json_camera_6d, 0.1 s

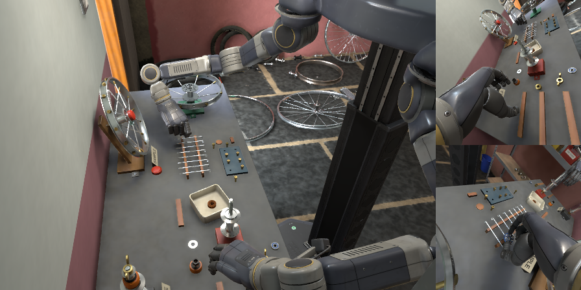R -131 -39 1212, 7 72 69, 63 50 -59, 11, tips 18 29 106, 18 65 107, 7 44 63, -10 42 56, -22 41 51. L 42 271 706, -11 67 74, 64 61 -46, 60, tips 15 -9 125, 21 -84 126, 4 -85 125, -12 -85 122, -27 -79 109. Base. Camera 1617, 0 -77 -64
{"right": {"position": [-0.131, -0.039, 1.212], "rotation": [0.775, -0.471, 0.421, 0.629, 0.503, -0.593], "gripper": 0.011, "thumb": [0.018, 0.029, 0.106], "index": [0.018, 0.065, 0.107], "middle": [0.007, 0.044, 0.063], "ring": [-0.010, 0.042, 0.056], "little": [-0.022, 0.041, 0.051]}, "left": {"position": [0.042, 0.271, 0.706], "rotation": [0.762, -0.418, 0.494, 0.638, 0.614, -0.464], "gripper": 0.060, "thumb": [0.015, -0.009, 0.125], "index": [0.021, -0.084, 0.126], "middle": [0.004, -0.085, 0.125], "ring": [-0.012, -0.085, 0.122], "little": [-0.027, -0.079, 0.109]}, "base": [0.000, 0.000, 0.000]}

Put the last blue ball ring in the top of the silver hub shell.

{"right": {"position": [-0.109, -0.018, 1.157], "rotation": [0.863, -0.387, 0.326, 0.500, 0.554, -0.666], "gripper": 0.000, "thumb": [0.018, 0.035, 0.104], "index": [0.019, 0.060, 0.105], "middle": [0.007, 0.044, 0.063], "ring": [-0.010, 0.042, 0.057], "little": [-0.021, 0.041, 0.051]}, "left": {"position": [0.042, 0.271, 0.706], "rotation": [0.762, -0.419, 0.494, 0.638, 0.614, -0.464], "gripper": 0.041, "thumb": [0.015, -0.019, 0.125], "index": [0.021, -0.072, 0.126], "middle": [0.004, -0.073, 0.125], "ring": [-0.012, -0.073, 0.122], "little": [-0.027, -0.072, 0.109]}, "base": [0.000, 0.000, 0.000]}
